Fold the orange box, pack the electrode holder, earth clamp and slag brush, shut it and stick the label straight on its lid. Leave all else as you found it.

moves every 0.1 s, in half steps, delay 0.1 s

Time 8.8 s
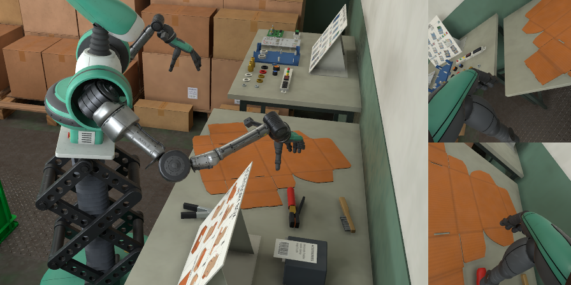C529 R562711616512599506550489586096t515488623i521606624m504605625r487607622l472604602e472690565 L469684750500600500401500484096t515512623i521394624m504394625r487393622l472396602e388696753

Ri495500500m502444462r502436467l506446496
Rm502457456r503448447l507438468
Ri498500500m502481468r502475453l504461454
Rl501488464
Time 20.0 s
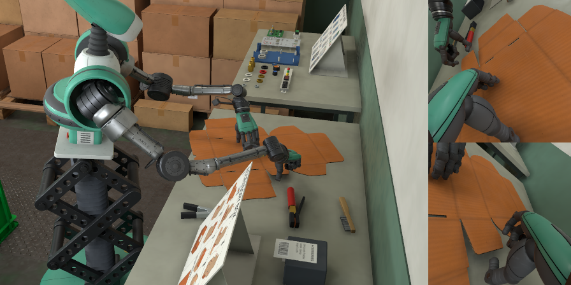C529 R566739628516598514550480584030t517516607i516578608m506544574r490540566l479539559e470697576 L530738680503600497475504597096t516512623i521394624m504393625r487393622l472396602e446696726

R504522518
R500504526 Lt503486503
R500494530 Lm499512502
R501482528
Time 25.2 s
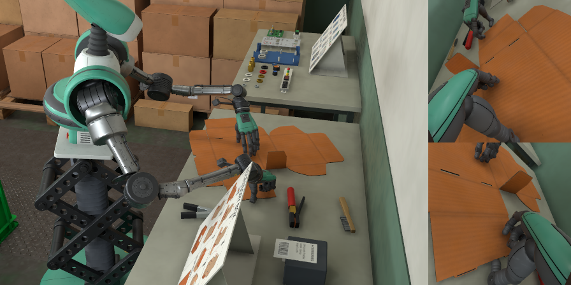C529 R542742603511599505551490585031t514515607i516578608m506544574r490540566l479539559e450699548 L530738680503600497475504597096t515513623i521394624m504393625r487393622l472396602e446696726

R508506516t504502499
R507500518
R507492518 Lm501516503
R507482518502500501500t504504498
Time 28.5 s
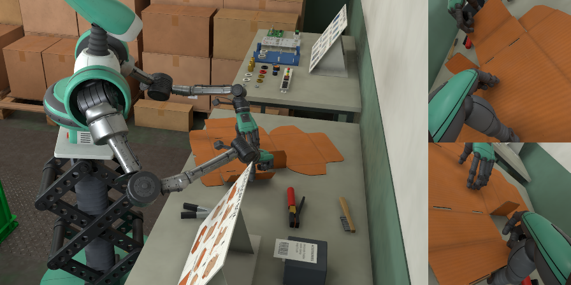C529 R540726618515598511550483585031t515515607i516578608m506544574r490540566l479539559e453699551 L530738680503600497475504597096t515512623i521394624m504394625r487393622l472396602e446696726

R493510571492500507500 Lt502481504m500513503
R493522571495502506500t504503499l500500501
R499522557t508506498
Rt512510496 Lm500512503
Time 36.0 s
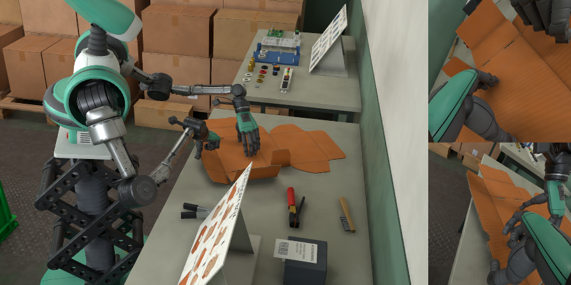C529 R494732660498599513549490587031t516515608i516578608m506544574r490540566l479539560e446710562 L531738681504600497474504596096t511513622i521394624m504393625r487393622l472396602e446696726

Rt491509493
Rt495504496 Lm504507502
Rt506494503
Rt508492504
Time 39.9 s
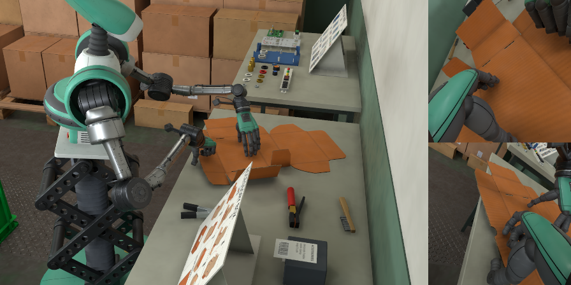C529 R490740658499599512545489589030t516516607i516578608m506544574r490540566l479539560e440711558 L531738681504600497475504597096t512513622i521394624m504393626r487393622l472396602e447696726

hold
R509504502504500498500
R518508503515502494500
R528508504518502493500
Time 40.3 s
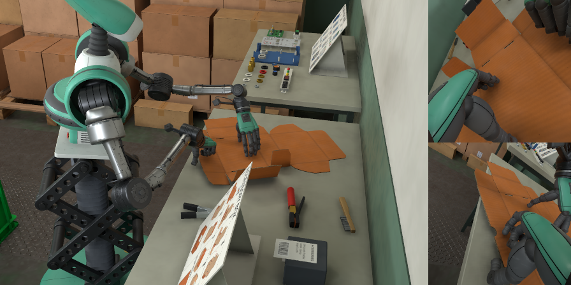C529 R490740658500599515545487588030t516516607i516578608m506544574r490540566l479539560e439711557 L531738681504600498474503597096t512513621i521394624m504393625r487393622l472396602e447696726

R534500506
R535486507504500498500 Lm502505503
R531470506
R531458506
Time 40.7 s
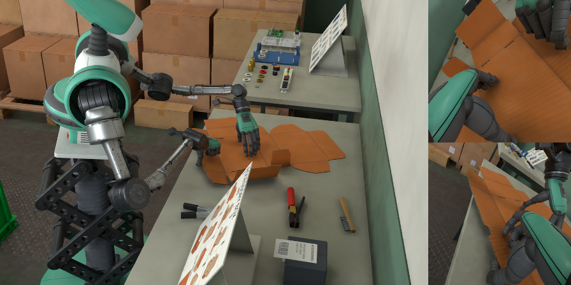C529 R496738659503598522545479587031t518515607i516578608m506544574r490540566l479539560e441710557 L531738681504600497474503597096t512513621i521394624m504393625r487393622l472396602e447696726

R541450509t497501500
R560450511496510502500t496501499
R583456513491532505500t495502499
R600472511488550509500
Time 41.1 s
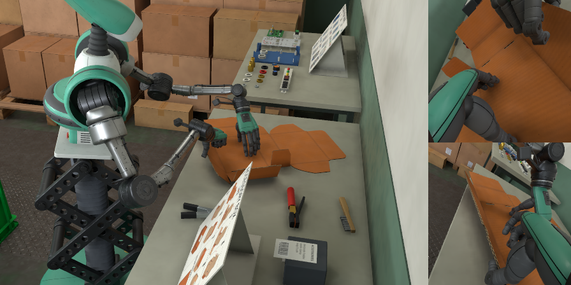C529 R504728661504598520550481584032t518514608i516578608m506544574r490540566l479539560e449709564 L531738681504600497474504597096t512513621i521394624m504393625r487393622l472396602e446696726

R606492506488558509500t495503499
R606516491490556507500
R600536471495548504500
R581540464497534500500t496502499
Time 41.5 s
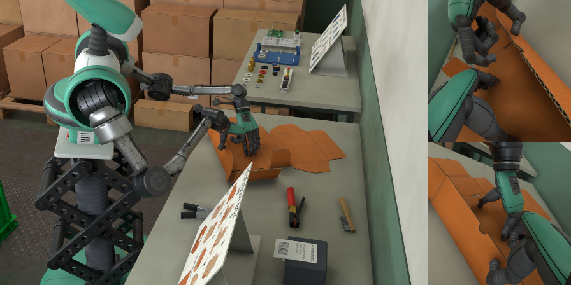C529 R523728660504599512579490560030t516515607i516578608m506544574r490540566l479539560e455709575 L531738681504600497474504597096t512513621i521394624m504393625r487393622l472396602e447696726

R546530477t497502499
R521492489498504499500t495502499
R513438490t492503499 Lm503506502
R498402476499492502500
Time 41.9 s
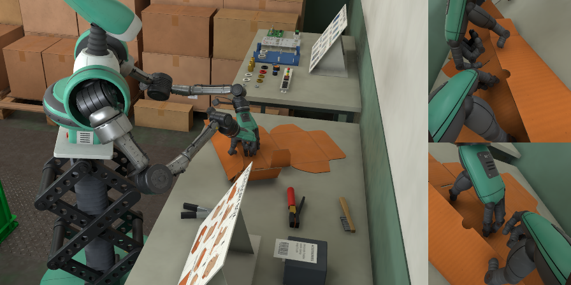C529 R530728656505599511586490550030t516516607i516578608m506544574r490540566l479539560e457708576 L531738681504600497474504597096t511513621i521394624m503393625r487393622l472396602e446696726

R467406444495480504500t498501499 Lm503506502
R443436410489472504500t503499501 Lt508495501
R431464389487466507500
R429480382485462509500t503498501
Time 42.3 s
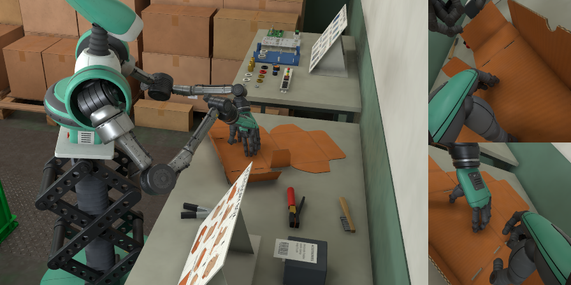C529 R523711642503600507579494561029t514517607i516578608m506544574r490540566l479539560e456704562 L531738681504600497474504597096t512513621i521394624m504393625r487393622l472396602e447696726

R428488381485462509500
R425488381487462510500
R425486381487462510500e435462407
R438488404488468509500 Lt509495502m502506502
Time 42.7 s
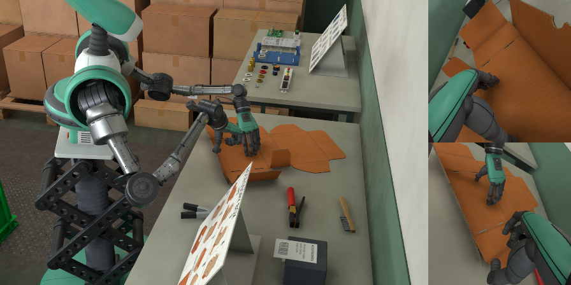C529 R507708617498600498561503579030t515516607i516578608m506544574r490540566l479539560e444697541 L531738681504600497474504597096t512513621i521394624m504393625r487393622l472396602e447696726

R466496449492482507500
R491500485496492505500 Lm502506502
Lm502505502
hold
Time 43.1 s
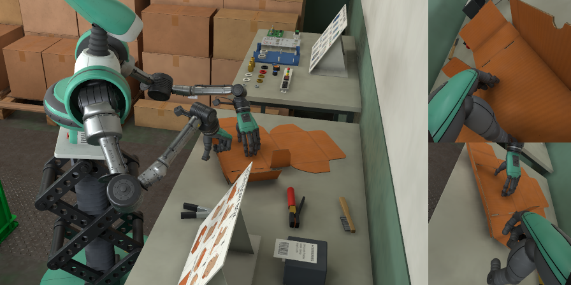C529 R501706607496600493552508585030t515516607i516578608m506544574r490540566l479539560e441695537 L531738681504600497475504597096t512514621i521394624m504394625r487393622l472396602e447696726

hold
Lm502504502
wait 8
Lm501504503
hold
Lm501503503
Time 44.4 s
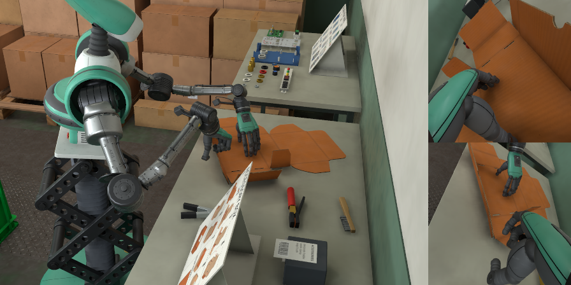C529 R501706607495600493551509585030t515516607i516578608m506544574r490540566l479539560e441694537 L531738681504600497475504597096t512513622i521394624m504394625r487393622l472396602e447696726

hold
hold
Lm502503502
Lm502503501
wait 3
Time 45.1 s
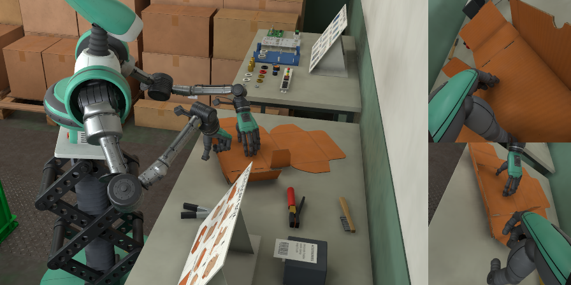C529 R501706607495600493551509585030t515516607i516578608m506544574r490540566l479539560e441694537 L531738681504600497475504597096t512513622i521394624m504394625r487393622l472396602e447696726

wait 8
Rt501499502i500502504m500500502
Rt502493511i500510513m499501517r500499509l501499503
Rt502484515i502520516m498520539r499507535l501498519
Rt499476513i503520512m498544547r497538553l498517543
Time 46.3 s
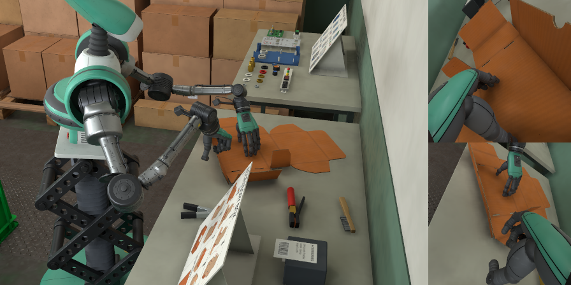C529 R501706607495600493551509585044t517509617i516589621m505545593r490538578l480537565e441694537 L531738681504600497475504597096t512513622i521394624m504394625r487393622l472396602e447696726

Rt500480506i505516504m499555534r498560545l493552543
Rt499488501m500544513r499555521l491561525
Rt499496499i502503499m500525500r500534502l495548501
Rr500515498l500519494
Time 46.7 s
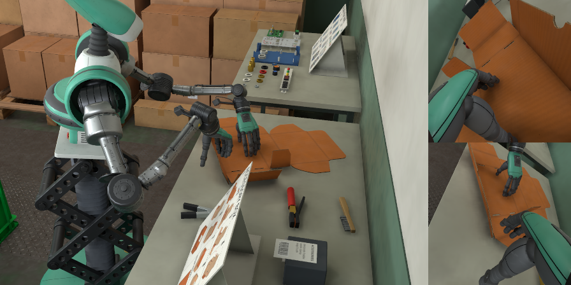C529 R501706607495600493551509585096t516488623i521605624m504602626r488599623l471595607e441694537 L531738681504600497475504597096t512513622i521394624m504394625r487393622l472396602e447696726

Rm500504499l500509495
Rl500505497
Rr500501500l500503499 L490524493
L495490481
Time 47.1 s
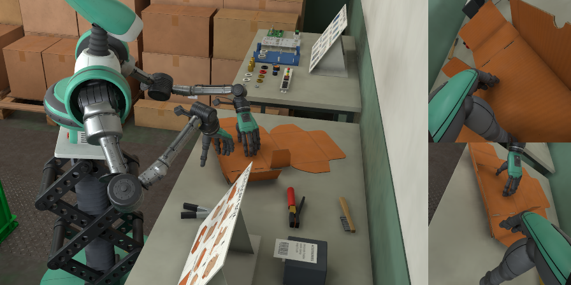C529 R501706607495600493551509585096t515488623i520601626m504606625r488606622l472604602e441695537 L531738681503600497475503597096t514513622i521394624m503394625r487393622l472396602e447696726

Rl500500501 L502472451501498506500
Rl500501500 L517464422499496502500t501499501m501501501
L521470400500496500500t496502500m499498499
L522480396500496500500t495503500
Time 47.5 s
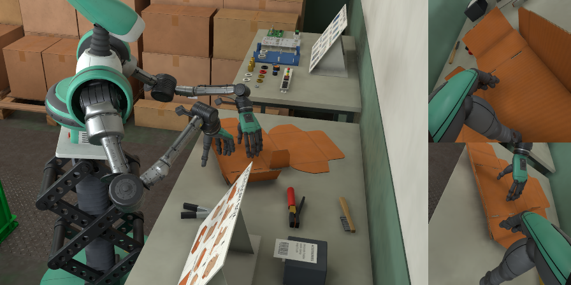C529 R501706607495600492551509585096t515488623i520601626m504606625r488607622l472604602e441695537 L533733667501600497473503596096t520510623i521394624m506396627r487393622l472396602e451694719

L520494405500496500500m498498499
L517512419500496500500t498501500m499499499
L510530447t499500500
L506542476
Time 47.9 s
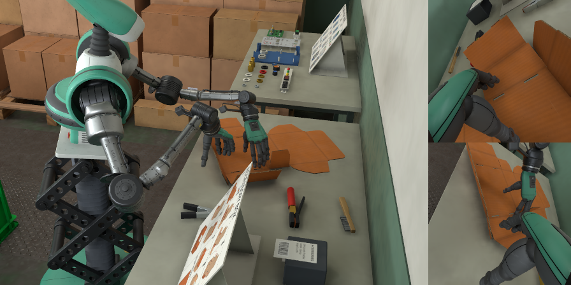C529 R501706607495600492551509585096t515488623i520601626m504606625r488607622l472605602e441694537 L537734650500600498470502595096t516512623i521394624m504394625r487393622l472396602e456692708

L500546497
L496542505
L496536505
Lm500499501
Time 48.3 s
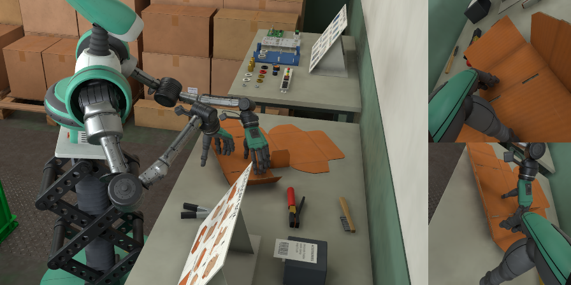C529 R501706607496600493551509585096t515488623i520601626m504606625r488607622l472605602e441694537 L537738649502600497470504595096t515514622i521394624m504394624r487393622l472396602e456693707

hold
Lt500497501
L497534508
R504502501 Lt500496501
R496524502t500510501i501497500m500494500r500495500l500496502 Lm500498502
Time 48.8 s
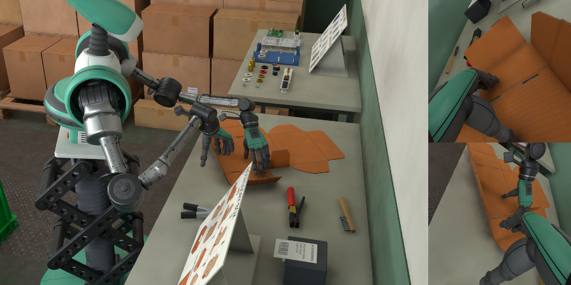C529 R501706607495600493551509585096t515488623i520601626m504606625r488607622l472605602e441694537 L537738649502600497470504595096t515514622i521394624m504395625r487393622l472396602e456693707

R479564504504498498500t500516501i501492500m500488500r500489500l500492504
R467594510509502495500t500515501i500492499m500487500r500489500l500492504 Lt500495502m499498502
R469600517516512489500t499506500m500488500r500489500
R486592522518526486500t499503500m500495500r500496500l500494503e393536518 Lt499495502m499497501
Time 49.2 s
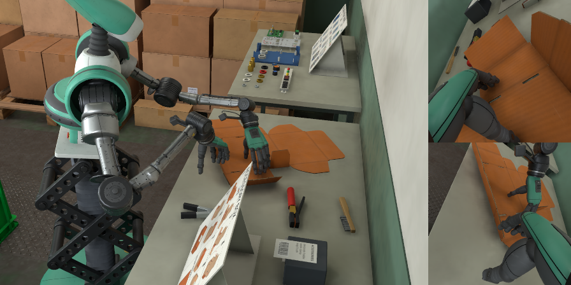C529 R496720609498600497552504585075t516503624i521592626m504594625r488596622l472597606e426698535 L537738649503600496470504595096t515514622i521394624m504394625r487393622l472396602e456693707

R510582523521540483500i500496500m500496500r500496500l500494503e402544538 Lt500495502
R539554522517548485500t500507500i500497500m500500501r500496500e440550555
R565516520509552492500t501511500i500495501m500499500e493554565 Lt500495502
R581488529504550495500t501500500i500499500m500499500
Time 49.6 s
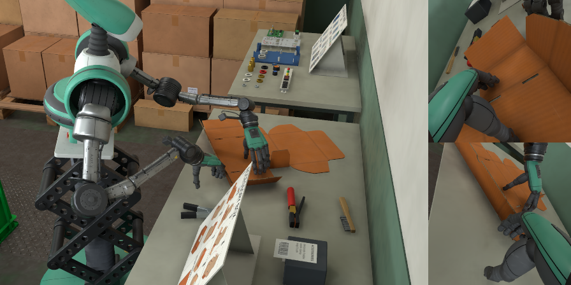C529 R499733614509599508574488566067t515507624i521589625m504590626r488590622l472591609e413708545 L537738649503600496470504595096t515513623i521394624m504394626r487393622l472396602e456693707

R579482548502544497500t500496500m500498500
R566486566500536500500
R550490579498528503500m499500500 Lt500494502m499497500
R531496587495522506500
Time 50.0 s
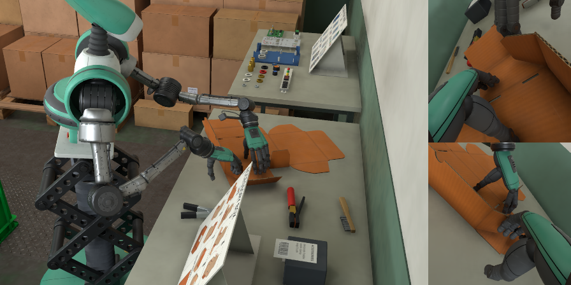C529 R513730624512599506590486542066t515506624i521587625m504587626r488588622l472590609e426717563 L537738649503600496470504595096t515513623i521394624m504394626r487393622l472396602e455693707

R510504591495518509500m500501500
R486512587496516512500i501502500
R463520578496516512500e518506549
R452522559496516512500e514500521
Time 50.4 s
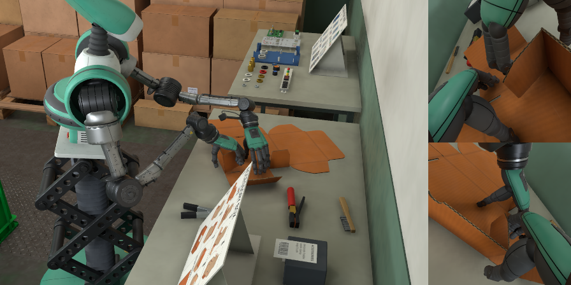C529 R512731642506600503595494530068t515506624i521589625m504588626r488588622l472590609e433720579 L537738649502600497470504595096t515513623i521394624m504394625r487393622l472396602e456693707

R453522535495512509500e508498499
R468508516498506506500e506496492 Lm498497501
R489490504i501499500e509496495 Lt499494502
R516464495502496501500e522494501
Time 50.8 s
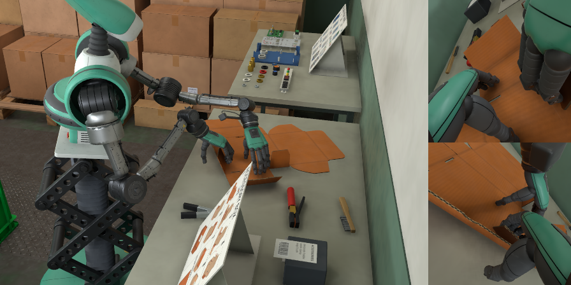C529 R503733649501600500597499522068t515506624i521590625m504588626r488588622l472590609e435719579 L537738649502600497470504595096t515512623i521394624m504393625r487393622l472396602e456693707

R537440488501494498500i500498500e538490506
R545416481501492496500 Lt500494502
R539400479501492496500 Lm499498500
R528416484502494497500
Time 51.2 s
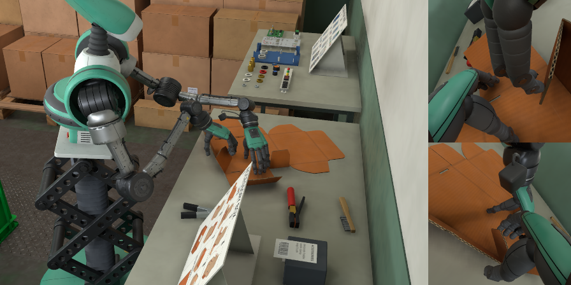C529 R509719646503600501596496526068t515506624i521588625m504588626r488588622l472590609e444716580 L537738649502600496470504595096t515512623i521394624m504394625r487393622l472396602e455693707

R515456491501498498500
hold
R506502499
hold
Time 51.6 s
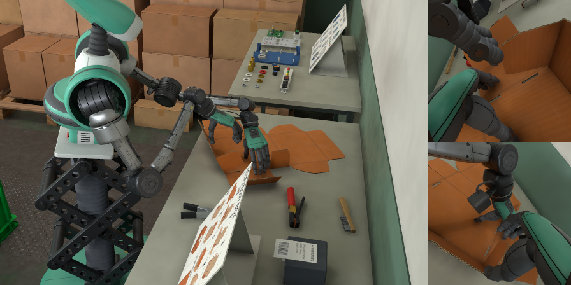C529 R511710644505600502596495528067t515506624i521588625m504588626r488588622l472590609e447715581 L537738649502600497470504595096t515513623i521394624m504393625r487393622l472396602e456693707

hold
hold
R506506499 Lm499498501
hold
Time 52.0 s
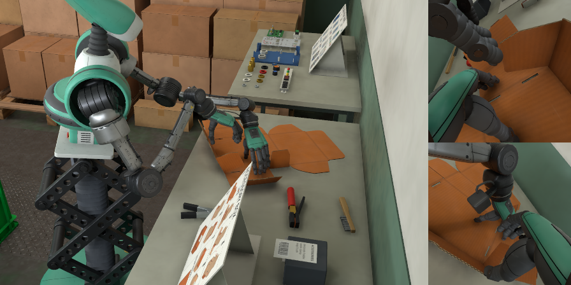C529 R511710644505600502596495528067t515506624i521588625m504588626r488588622l472590609e447715581 L537738649502600497470504595096t515513623i521394624m504393625r487393622l472396602e456693707

hold
R507502500
hold
R506502499500496500500t500497500i500503500m500503500r500503500l500502499 L498528506t500492502i500502501m500502501r500503500l500502501
R507500498499482502500t500492500i500508500m500508500r500508500l500507497 L498488506t500489501i500508501m500509500r500508500l500506503
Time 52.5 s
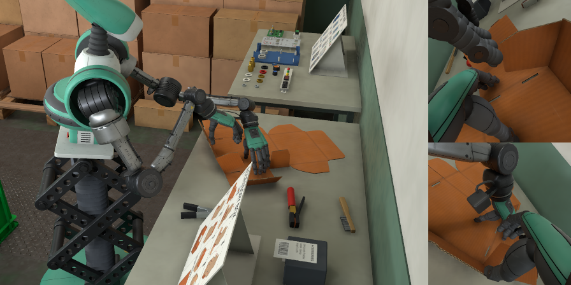C529 R511710644505600502596495528067t515506624i521588625m504588626r488588622l472590609e447715581 L537738649502600497470504595096t515512623i521394624m504393625r487393622l472396602e456693707

R511498496499466502500t500487500i500514500m500513500r500512500l500510496 L499444512t500488501i500511501m500513500r500512500l500508504
R511494496500456503500t500485499i500515499m500515500r500514500l500512494 L495416536t501489500i500513500m500512500r500512500
R505492496500454503500r500511500 L485418569t500495500i500510500m500511500r500511500l500504502
R504492498500456500500 L476446597t500494500i500505500m500505500r500505500l501506503e478498574
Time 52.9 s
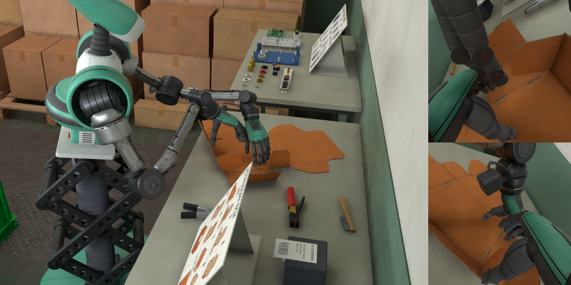C529 R513710644503600502586496551096t515491624i522604625m504603626r488603622l472601604e449713577 L536727654501600498470502595077t515499624i521408625m504406625r488407622l472404606e455692714

R507494498500456500500 L475468612i500502500m500505500r500503500e470500578
R508496496500456503500 L475480617t501484500i500507500
R508494496500456503500 L475478617t500499500i500501500
R506492495500456500500 L474478616
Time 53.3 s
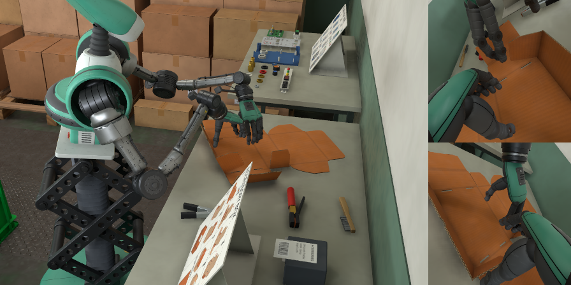C529 R514708643502600502566497575096t515488623i522606624m504606626r488607622l473601604e453711574 L531720677501600497470503595061t515489624i521415625m504412625r488411622l473409609e449692729

R509496502500454500500 L469478612499498502500
R530508530500450500500 L452486589500486503500
R553522566500446503500 L432492562505476504500
R564528584500442503500 L421494547506470505500
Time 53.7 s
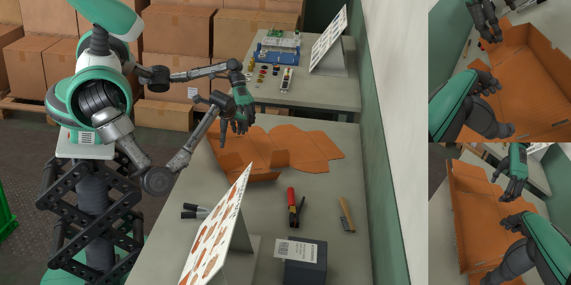C529 R519708647501600502537497593096t515488623i521606624m504606626r488607622l473601604e461705578 L522716697501600498464503593067t515494624i521412625m504412625r488411622l473409609e437693742

R564530587500442500500e569440568 L419492546504468505500
R561536582501446498500e568426555 L420494545504468505500
R555544570501454498500e558426555 L419494543505470504500
R539560545501470498500e531458544 L419494543505470504500
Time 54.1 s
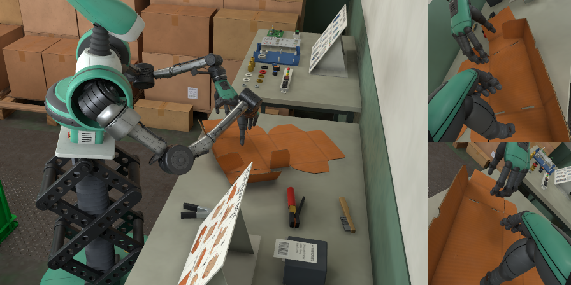C529 R531715664499600502497498600096t515488623i521606624m504606626r488607622l473601604e476691591 L506715706499600501445498583067t515494624i521412625m504412625r488411622l473409609e418692753

R519572522501486498500e504492528 L417492545504468505500
R505582506501496498500 L419494546504468505500
R499580502 L417492545504468505500
R497570498 L417500539504472505500e398470515
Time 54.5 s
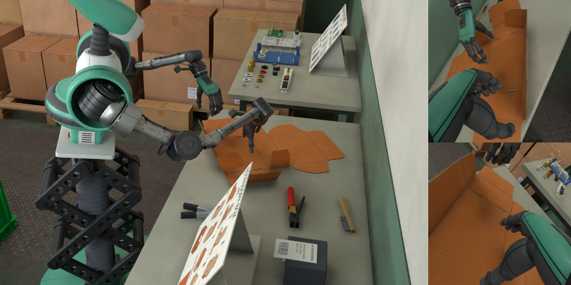C529 R535730669499600502487498599096t515488623i521606624m504606626r488607622l473601604e475691595 L489713716496600503427495568067t515494624i521412625m504412625r488411622l473409609e397684762

R500556497 L416510534503476502500e398506485
R501544496 L423534519500486500500
R499538494 L434556500498494496500
R499538494 L465578483493486490500
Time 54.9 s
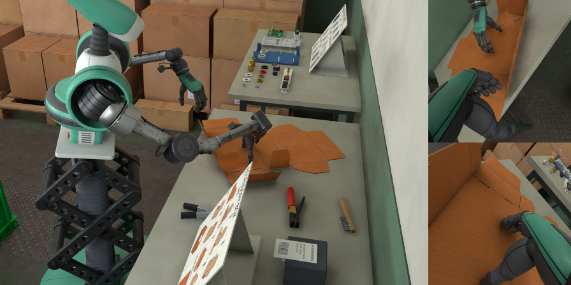C529 R535738669500600504487496599096t515487623i521606624m505606625r488607622l473601604e474693596 L472717721496600503418495558067t515494624i521412625m504412625r488411622l473409609e376688756

L497588478489472481500
Rm499502501 L527576485489460479500
L546552500492454481500
Rt500502501m498503501 L566522506496450489500
